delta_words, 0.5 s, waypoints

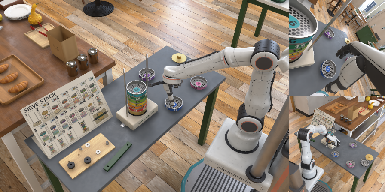R 143 1162 1147, 17 99 0, -6 1 100, 120, tips 22 -5 176, 34 137 178, 9 137 177, -14 57 94, -30 55 85. Base. Camera 1303, 0 72 70, 100 0 0

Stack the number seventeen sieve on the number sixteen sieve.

R right 32 down 68 away 39 tipaway 1 cw 10t500501500i500500500m500500500l500500500
